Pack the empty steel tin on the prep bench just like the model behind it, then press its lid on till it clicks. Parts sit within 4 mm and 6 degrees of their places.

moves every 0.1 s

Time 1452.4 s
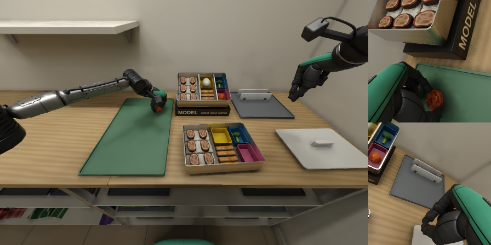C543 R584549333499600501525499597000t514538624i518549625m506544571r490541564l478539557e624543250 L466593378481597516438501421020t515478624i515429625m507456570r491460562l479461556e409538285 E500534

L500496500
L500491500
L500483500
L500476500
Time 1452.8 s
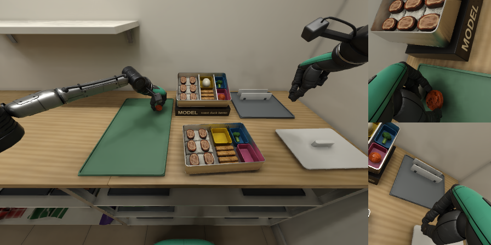C543 R584549333499600501525499597000t514538624i518549625m506544571r490541564l478539557e624543250 L466590378481597516438501421020t515478624i515429625m507456569r490459561l479460556e408537285 E500534

L500472500
L500473499
L500472500500502501500
L500471500500506501500
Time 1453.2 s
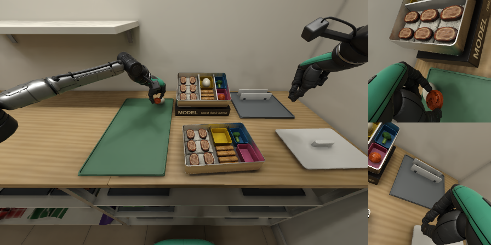C543 R584549333499600501525499597000t514538624i518549625m506544571r490541564l478539557e624543250 L466578378481597516437501422020t515478624i515429625m507456569r490459561l479460556e408533285 E500534

L501465499500511501500e500487498
L502457497500516500500e500485498
L509451491500519500500
L521453481499521500500
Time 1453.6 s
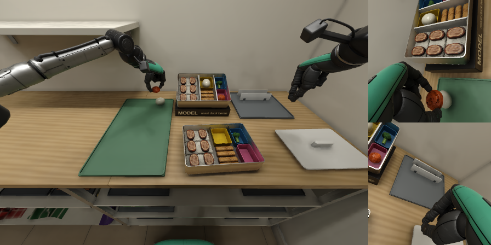C542 R584550333499600501525499597000t514538624i518549625m506544571r490541564l478539557e625543250 L468562376485597520423501437020t515478624i515429625m507456569r490459561l479460556e409528285 E500534

L534462472499523500500
L544478464500524500500
L549491460500524500500e506499503
L550498459500523500500e509500505
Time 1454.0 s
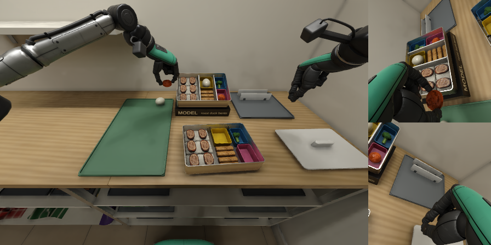C543 R584550333499600501525499597000t514538624i518549625m506544571r490541564l478539557e624543250 L485551363492597524406501466020t515478624i515429625m507456569r490459561l479460556e411526286 E500534

L550500459499523500500e512502506
L550500458499523500500e516502508
L550500458499523500500e520502509
Ri500502500 L550500459500524500500e524503510
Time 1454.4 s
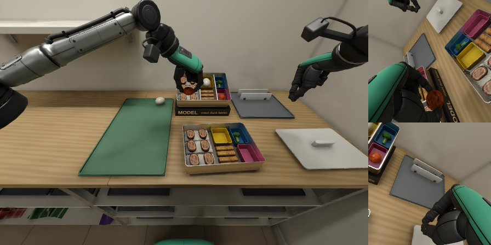C543 R584549333499600501525499597000t514538624i518549625m506544571r490541564l478539557e624543250 L506551346500597525400501498020t515478624i515429625m507456569r490459561l479460556e418526289 E500534

L551500459500524500500e528503510
L550501459499523500500e532502510
L550500459499523500500e535502509
L550500460500523499500e538502508
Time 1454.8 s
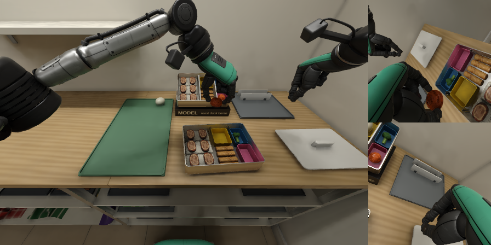C543 R584550333499600501525499597000t514538624i518549625m506544571r490541564l478539557e624543250 L528551330508597524405500531020t515478624i515429625m507456569r490459561l479460556e431527293 E500534

L550503460500523499500e541504506
L549507460500523500500e545505504
L544519464499524500500e541511501
L534536473500524500500
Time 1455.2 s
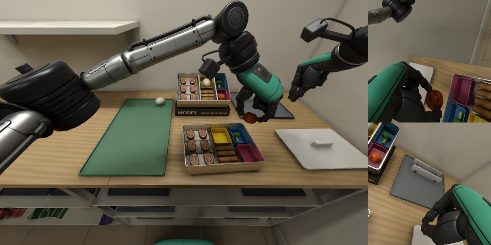C543 R584550333499600501525499597000t514538624i518549625m506544571r490541564l478539557e624543250 L548555314516597520421500561020t515477624i515429625m507456569r490459561l479460556e448529295 E500534

L522546483500522500500e524521498
L510549492500519500500e514512498
L503541498499515499500e509506499
L499531500500511500500e507508499
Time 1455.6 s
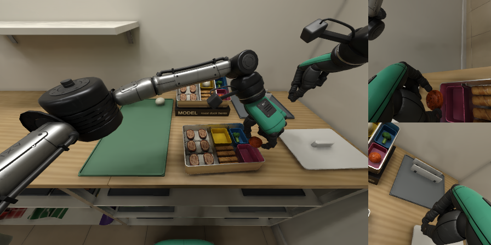C543 R584550333499600501525499597000t514538624i518549625m506544571r490541564l478539557e624543250 L554574309521597514441501580020t515477624i515429625m507456569r490459561l479460556e456535295 E500534

L499519500500507500500e505508499
L500508500
hold
hold
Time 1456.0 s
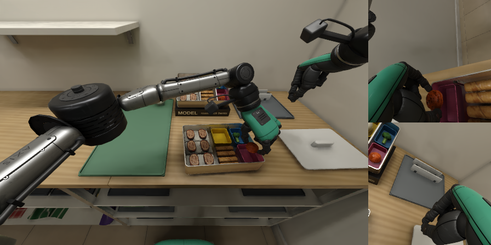C543 R584550333499600501525499597000t514538624i518549625m506544571r490541564l478539557e624543250 L554579309522597513446501584020t515477624i515429625m507456569r490459561l479460556e458537295 E500534

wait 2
L500503503
L500509505499500499500
L500518504
L500524501
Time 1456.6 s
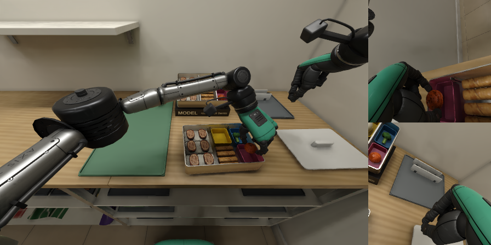C542 R584550333499600501525499597000t514538624i518549625m506544571r490541564l478539557e624543250 L554583311523597512446502584020t515477624i515429625m507456569r490459561l479460556e458540294 E500534

L500523500
L500517500t500496500i501503500
L500509500t500499500i500501500
Lt500501500i500499500
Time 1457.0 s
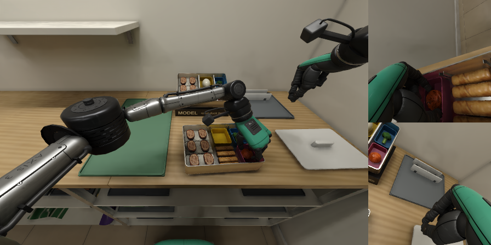C543 R584550333499600501525499597000t514538624i518549625m506544571r490541564l478539557e624543250 L554591311522597512446502584020t515478625i515428625m507456569r490459561l479460556e458544294 E500534

Lt500502500
Lt500502500i500498500
Lt500502500i500498500
Lt500502500m500500501r500500501l500500501
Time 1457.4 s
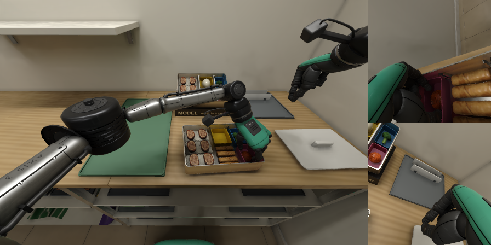C543 R584550333499600501525499597000t514538624i518549625m506544571r490541564l478539557e624543250 L554591311522597512446502584023t515480625i515426625m506456569r490459561l479460556e458544294 E500534

Lt500502500m500500503r500500502l500500502
Lm500500504
Lr500500502l500500502
Lm500500502r500500502
Lm500500502r500500502
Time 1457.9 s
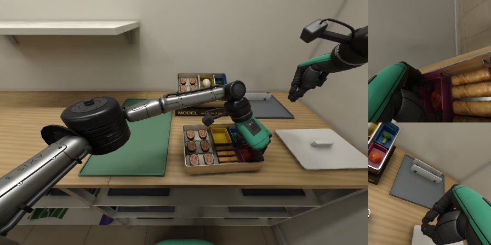C543 R584550333499600501525499597000t514538624i518549625m506544571r490541564l478539557e624543250 L554591311522597512446502584025t515481625i515425625m507457574r490459565l478460558e458544294 E500534

Ll500500501
L500499500
L500495500
L500489499l501501501
L500483499501500501500e500488501
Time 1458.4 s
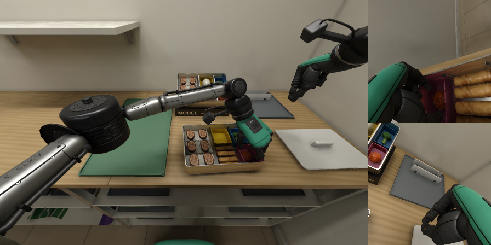C543 R584550333499600501525499597000t514538624i518549625m506544571r490541564l478539557e624543250 L554588311522597512446502584026t515481625i515425625m507457574r490459565l479461559e458543294 E500534

L500478500e500485501
L500477500e501486501
L499478500500499500500
L493482502499495500500
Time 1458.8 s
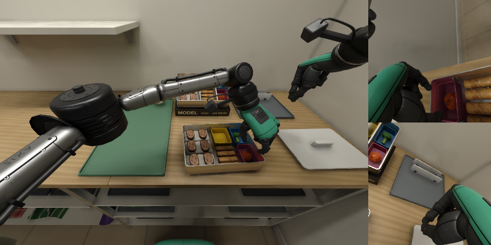C543 R584550333499600501525499597000t514538624i518549625m506544571r490541564l478539557e624543250 L554578311522597513445501583026t515481625i515425625m507457574r490459566l479461560e458537294 E500534

L485485505498490500500
L476484507496485499500
L470481509495481498500
L465478510494478497500e451491499
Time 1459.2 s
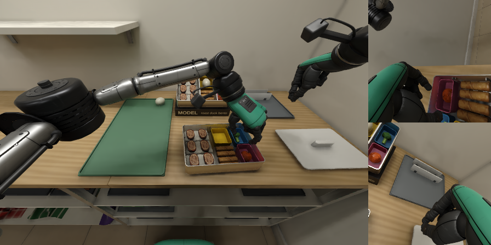C543 R584550333499600501525499597000t514538624i518549625m506544571r490541564l478539557e624543250 L544571314520597513427506568026t515481625i515425625m507457574r490459566l479461560e446535295 E500534

L462476511494476497500e448488495
L460475512494475496500e447488491
L459475512495474496500
L459475512495474495500
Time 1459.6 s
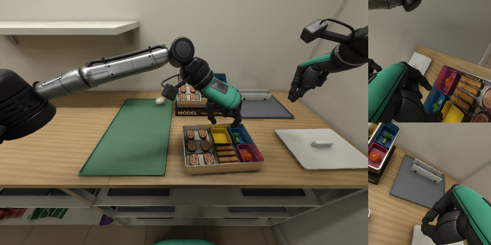C543 R584550333499600501525499597000t514538624i518549625m506544571r490541564l478539557e625543250 L527561319521597513408515537026t515481625i515425625m507457574r490459566l479461560e424531292 E500534

L460474512495474495500
L460474512496474494500
L460474511496474494500e457486473
L460475511497474494500
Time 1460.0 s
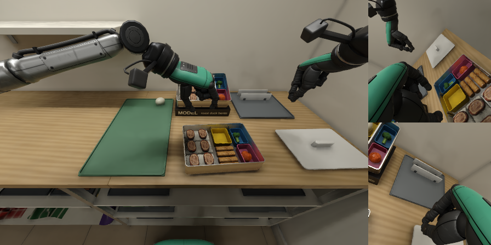C543 R584550333499600501525499597000t514538624i518549625m506544571r490541564l478539557e625543250 L511551323525596516403525500026t515481625i515425625m507457574r490459566l479461560e405526282 E500534

L460475511498474494500
L460475511499474493500
L460475511499474493500
L460475511499474493500e475492469
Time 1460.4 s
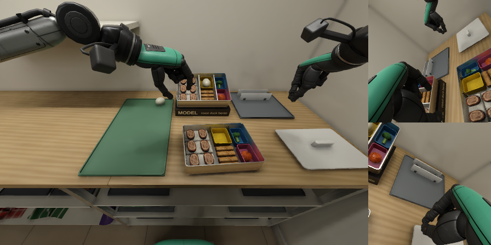C543 R584550333499600501525499597000t514538624i518549625m506544571r490541564l478539557e625543250 L494540328527593524413534465026t515481625i515425625m507457574r490459566l479461560e391523269 E500534

L460474511500474493500e478491468
L461474511501473494500
L461475511502473494500
L461475511503473494500
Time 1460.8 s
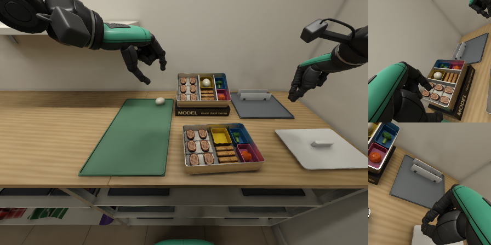C543 R584550333499600501525499597000t514538624i518549625m506544571r490541564l478539557e624543250 L477530333524590536436542436026t515481625i515425625m507457574r490459566l479461560e383520257 E500534

L461475511504473494500
L461474511504473494500
L461474511504473494500
L462474511505473495500
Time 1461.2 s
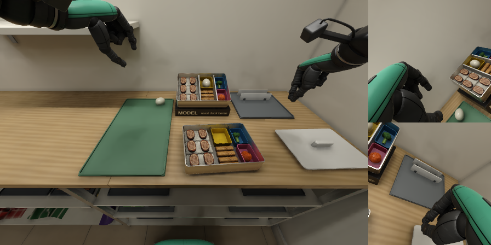C543 R584550333499600501525499597000t514538624i518549625m506544571r490541564l478539557e625543250 L461519338516586548468551420026t515481625i515425625m507457574r490459566l479461560e380520250 E500534

L464476510505474496500
L468478509505477497500e501493498
L473482508505480498500e502491499
L479486507504484499500e502493501
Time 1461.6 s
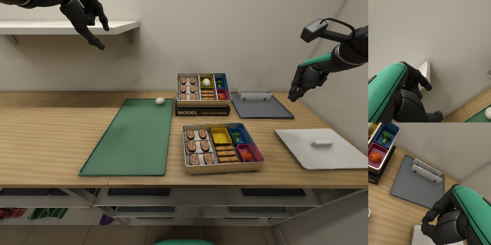C543 R584550333499600501525499597000t514538624i518549625m506544571r490541564l478539557e625543250 L447511342503582557496557418026t515481625i515425625m507457574r490459566l479461560e380518249 E500534

L485490505503488499500
Rt500504499 L492495503
Ri499501500 L497498501500498500500
hold
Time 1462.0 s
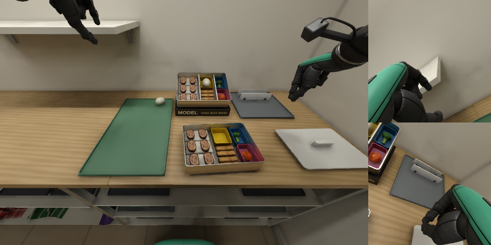C543 R584549333499600501525499597000t514538624i518550625m506544571r490541564l478539557e624543250 L444509343499581558503558419026t515481625i515425625m507457574r490459566l479461560e380517249 E500534

hold
Ri500501500
B503504500
B511513500
B521525500
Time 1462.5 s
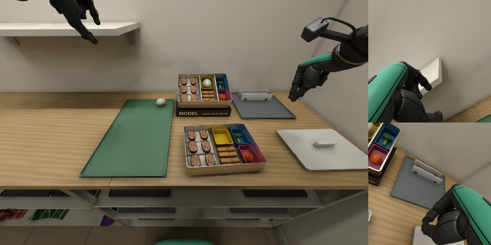C542 R584550333499600501525499597000t514538624i517549625m506544571r490541564l478539557e624543250 L444508343498581559502559419026t515481625i515425625m507457574r490459566l479461560e380517250 E500534

B529535499
B533540499
B533540499
Rt501503499 B529535500
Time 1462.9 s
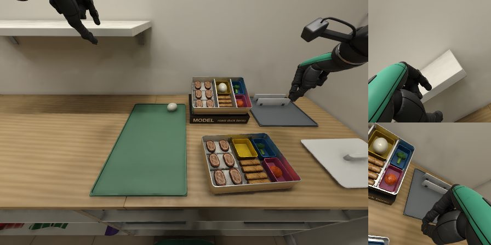C543 R584549333500600501525500597000t514538624i517549625m506544571r490541564l478539557e628542247 L444509343499581558503558419026t515481625i515425625m507457574r490459566l479461560e383517247 E500534

B521526500
B511514500
hold
hold
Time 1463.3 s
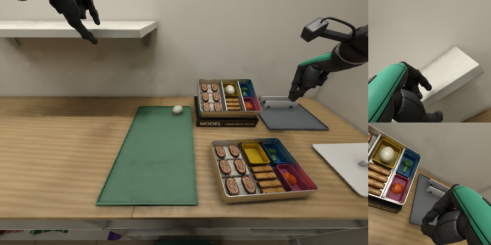C543 R584549333500600501525499597000t514538624i517549625m506544571r490541564l478539557e625543250 L444509343499581558503558419026t515481625i515425625m507457574r490459566l479461560e381517249 E500534

Ri500502500
hold
hold
hold
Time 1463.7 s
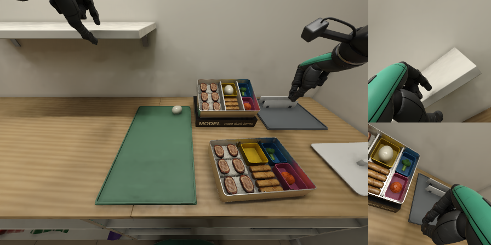C543 R584549333499600501525499597000t514538624i518549625m506544571r490541564l478539557e625543249 L444509343499581558503558419026t515481625i515425625m507457574r490459566l479461560e381517249 E500534

hold
hold
R490496504500497500500t500502499i500503500
R477492510500494500500t500494500i499511502m500500501l501500501
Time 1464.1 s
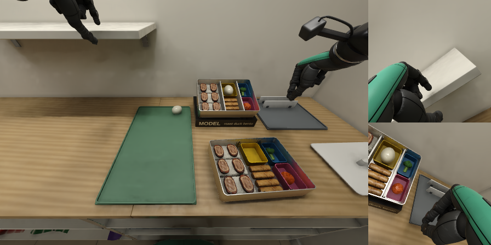C542 R581549334499600501522499598000t514537624i518549625m506544571r490541564l478539557e623543252 L444509343499581558503558419026t515481625i515425625m507457574r490459566l479461560e380517250 E500534

R463493516500492500500t500481501i498526503m500500502r500500502l501500502
R455496520500490500500t500474500i498532501m500500503
R446498524500488500500i498527500
R442499526500487500500i499517497l500500501
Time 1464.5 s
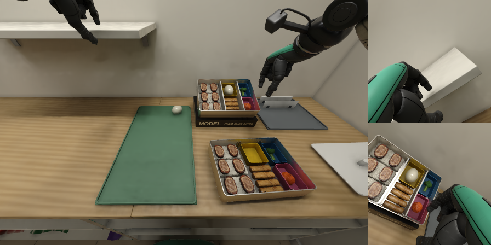C543 R562547342499600500507500600034t514513624i515580627m506544574r490541566l479539559e614546267 L444509343499581558503558419026t515481625i515425625m507457574r490459566l479461560e380517249 E500534

R439500527500486500500i500505498
R439500527501486500500
R439500527501486500500t501500500e461494532
R439499526501487501500i500499500
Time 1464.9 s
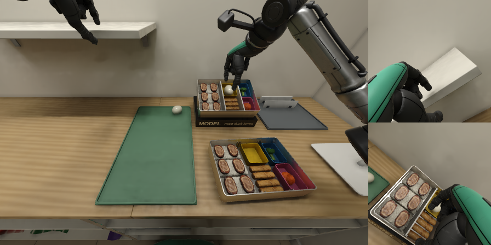C543 R537547353499600500487500599037t515511624i516582626m506544574r490541566l479539560e598546283 L444509343499581558503558419026t515481625i515425625m507457574r490459566l479461560e380517249 E500534

R440499526501487501500
R440500527501486501500t500501501
R440500528501486500500
R440502527501486500500
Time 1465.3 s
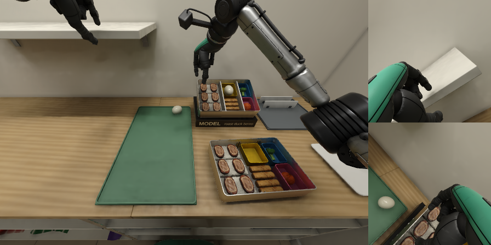C543 R512547364499600500468500595036t515512625i516582626m506544574r490541566l479539560e578542293 L444509343499581558503558419026t515481625i515425625m507457574r490459566l479461560e380517249 E500534

R442510526501486501500
R447522524501487501500
R462539518501487501500
R477552511501487501500e489520500
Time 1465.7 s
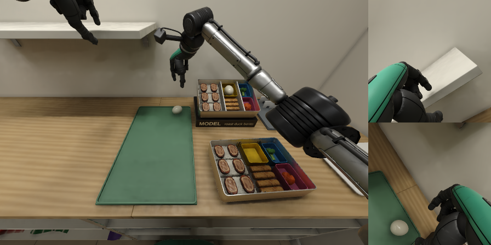C543 R492558372499600499450500587036t515512625i516582626m506544574r490541566l479539560e561541297 L444509343499581558503558419026t515481625i515425625m507457574r490459566l479461560e381517249 E500534

R491556506500488501500
R499550502500490501500
R503539501500492501500
R502528500501494501500
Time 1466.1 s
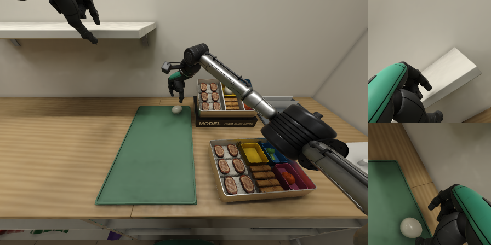C543 R491576373499600499439500579036t515512625i516582626m506544574r490541566l479539560e561550295 L444509343499581558503558419026t515481625i515425625m507457574r490459566l479461560e380517249 E500534

R500515500
hold
hold
hold
R501507499
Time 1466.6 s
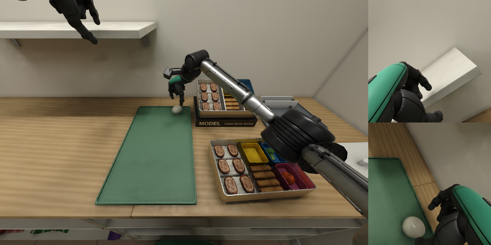C543 R490579373498600500438499578036t515512625i516582626m506544574r490541566l479539560e562553295 L444509343499581558503558419026t515481625i515425625m507457574r490459566l479461560e380517249 E500534

R501515498
R501523499
R501525500
R501523500
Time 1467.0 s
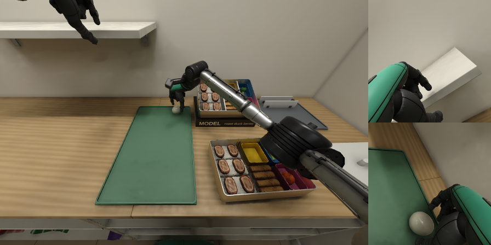C543 R491589373498600500438499578036t515512625i516582626m506544574r490541566l479539560e562557293 L444509343499581558503558419026t515481625i515425625m507457574r490459566l479461560e380517249 E500534

R500515500500500501500
R500508499
hold
hold
R500499500
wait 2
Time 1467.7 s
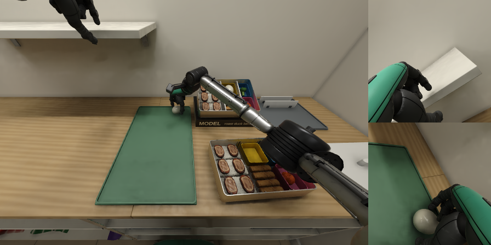C543 R491592373497600500438499578036t515512625i516582626m506544574r490541566l479539560e563559293 L444509343499581558503558419026t515481625i515425625m507457574r490459566l479461560e380517249 E500534

R499499500
hold
hold
R500499500
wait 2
Rt500504500i499496500
hold
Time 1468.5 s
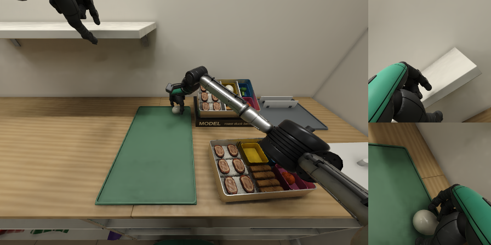C543 R490591373497600500438499578035t515513625i515581626m506544574r490541566l479539560e562559293 L444509343499581558503558419026t515481625i515425625m507457574r490459566l479461560e380517249 E500534

Ri500495500
Rt500504500i500494500
Rt500504500i500494500
Rt500504500i500494500
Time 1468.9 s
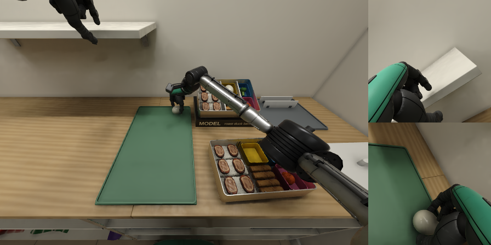C543 R490591373497600500438499578027t515518625i515575626m506544574r490541566l479539560e562559293 L444509343499581558503558419026t515481625i515425625m507457574r490459566l479461560e380517249 E500534

Rt500505500i500493500
Rt500501500i500498500
Rt500505499i500494499m500500499l500500499
Ri501494498m500500497r500500497l500500497
Rt500508498i501492498
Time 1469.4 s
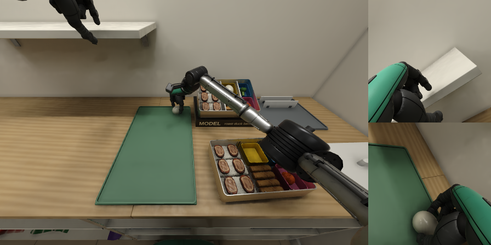C543 R490591373497600500438499578023t515519625i515571626m506544573r490541565l479539559e562559293 L444509343499581558503558419026t515481625i515425625m507457574r490459566l479461560e380517249 E500534

Rm500500497r500500497
Rm500500497r500500497l501501498
Rm500500497
Rt501506499m500500497r500501498l500501498
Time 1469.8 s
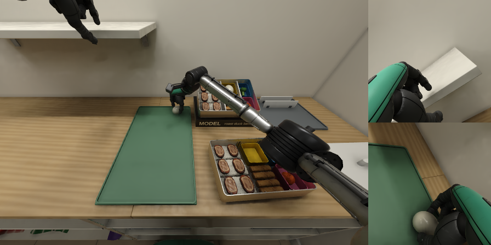C543 R490591373497600500438499578021t515521624i515570625m506544569r490541561l479540556e562559293 L444509343499581558503558419026t515481625i515425625m507457574r490459566l479461560e380517249 E500534

R500496500
R500491500
R500483499
R500476499
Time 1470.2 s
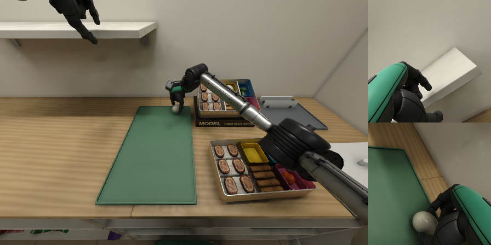C543 R490588373497600500438499578021t515521624i515570625m506544568r490541560l478540555e562557293 L444509343499581558503558419026t515481625i515425625m507457574r490459566l479461560e380517249 E500534

R501472500499500499500
R500473500e498483505
R501476495
R504479487
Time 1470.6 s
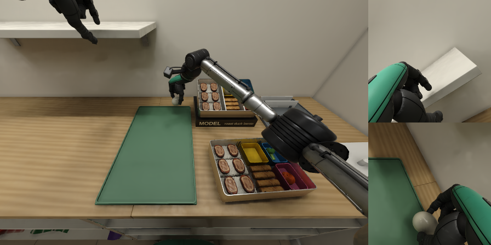C543 R491577372498600499438500578020t515521624i515569625m506544567r490541560l478540555e562552295 L444509343499581558503558419026t515481625i515425625m507457574r490459566l479461560e380517249 E500534

R508482475500499500500
R512488461
R516494450499498500500
R519498442499498500500
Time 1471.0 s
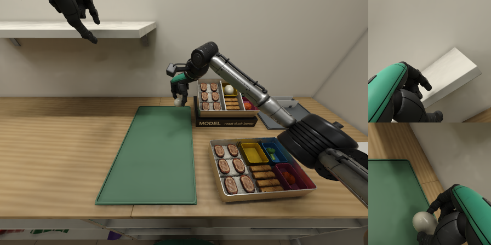C543 R495572358498600500437499577020t515521624i515569625m506544567r490541560l478540555e574555292 L444508342499581558503558419026t515481625i515425625m507457574r490459566l479461560e380517249 E500534

R519500438499497500500
R519500436499497500500e540511479
R519500436499497500500e538507478
R519500437
